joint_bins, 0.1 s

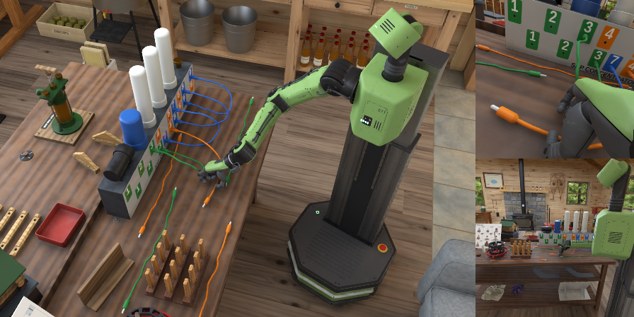R joints -13 43 102 -68 100, 428 -471 805, 33 3 -94, 24 -97 6, 19, tips 17 24 107, 17 73 107, 6 44 74, -10 40 65. Torso joints 726. Base. Camera 1309 283 2345, -53 -37 -76, -58 82 0

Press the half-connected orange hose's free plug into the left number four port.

126 131 132 126 128 53 128 128 128 128 128 128 128 128 128 128 128 128 128 128 128 128
